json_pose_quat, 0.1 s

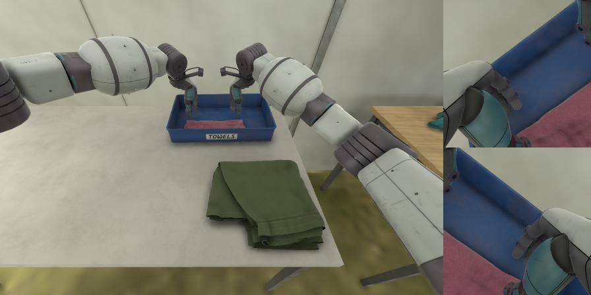R 926 -67 74, -24 -1 -97, 96 13 -24, 44, tips 21 26 153, 30 90 155, 6 90 154. L 919 138 73, -24 -1 -97, -97 7 24, 49, tips 21 -23 153, 30 -93 155, 6 -92 154. Base. Head 0 46. Camera 231 0 543, 70 0 -72, 0 -100 0
{"right": {"position": [0.926, -0.067, 0.074], "rotation": [0.088, -0.654, -0.747, 0.082], "gripper": 0.044, "thumb": [0.021, 0.026, 0.153], "index": [0.030, 0.090, 0.155], "middle": [0.006, 0.090, 0.154]}, "left": {"position": [0.919, 0.138, 0.073], "rotation": [0.092, 0.676, -0.727, -0.078], "gripper": 0.049, "thumb": [0.021, -0.023, 0.153], "index": [0.030, -0.093, 0.155], "middle": [0.006, -0.092, 0.154]}, "base": [0.000, 0.000, 0.000], "head": [0.000, 0.801]}

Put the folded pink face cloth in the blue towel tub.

{"right": {"position": [0.921, -0.068, 0.093], "rotation": [0.090, -0.654, -0.747, 0.083], "gripper": 0.050, "thumb": [0.022, 0.022, 0.153], "index": [0.030, 0.092, 0.155], "middle": [0.006, 0.092, 0.154]}, "left": {"position": [0.915, 0.138, 0.091], "rotation": [0.094, 0.676, -0.727, -0.079], "gripper": 0.050, "thumb": [0.022, -0.022, 0.153], "middle": [0.006, -0.093, 0.154]}, "head": [0.002, 0.801]}
